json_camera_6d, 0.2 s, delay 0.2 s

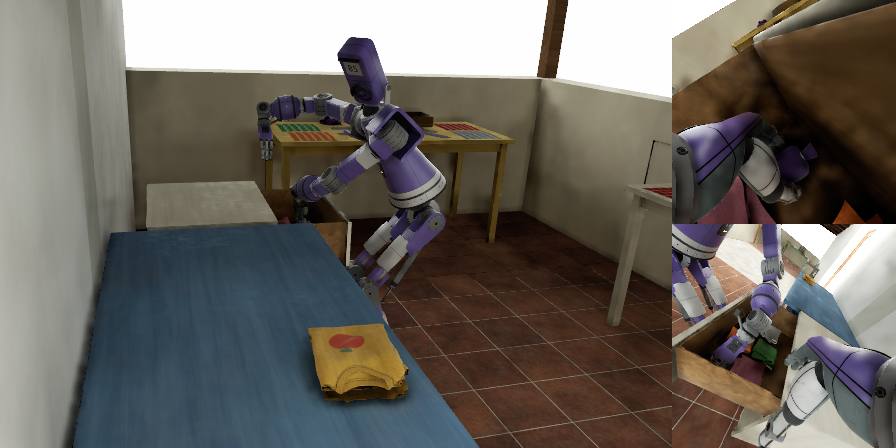R -322 -326 2863, -5 95 32, 18 33 -93, 96, tips 15 -10 124, 21 104 125, 4 105 125, -13 105 121. L -150 -5 2862, 5 94 34, 13 33 -94, 51, tips 16 -14 124, 21 -81 126, 4 -80 125, -12 -80 122. Base. Camera 1560, 5 -94 -32
{"right": {"position": [-0.322, -0.326, 2.863], "rotation": [0.983, -0.013, 0.185, 0.179, 0.327, -0.928], "gripper": 0.096, "thumb": [0.015, -0.010, 0.124], "index": [0.021, 0.104, 0.125], "middle": [0.004, 0.105, 0.125], "ring": [-0.013, 0.105, 0.121]}, "left": {"position": [-0.150, -0.005, 2.862], "rotation": [0.990, -0.095, 0.107, 0.133, 0.328, -0.935], "gripper": 0.051, "thumb": [0.016, -0.014, 0.124], "index": [0.021, -0.081, 0.126], "middle": [0.004, -0.080, 0.125], "ring": [-0.012, -0.080, 0.122]}, "base": [0.000, 0.000, 0.000]}

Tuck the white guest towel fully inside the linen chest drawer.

{"right": {"position": [-0.322, -0.326, 2.862], "rotation": [0.983, -0.013, 0.185, 0.179, 0.327, -0.928], "gripper": 0.096, "thumb": [0.015, -0.010, 0.124], "index": [0.021, 0.104, 0.125], "middle": [0.004, 0.104, 0.125], "ring": [-0.013, 0.105, 0.121]}, "left": {"position": [-0.150, -0.007, 2.861], "rotation": [0.990, -0.095, 0.108, 0.134, 0.328, -0.935], "gripper": 0.063, "thumb": [0.016, -0.008, 0.124], "index": [0.021, -0.086, 0.126], "middle": [0.004, -0.086, 0.125], "ring": [-0.012, -0.087, 0.122]}, "base": [0.000, 0.000, 0.000]}
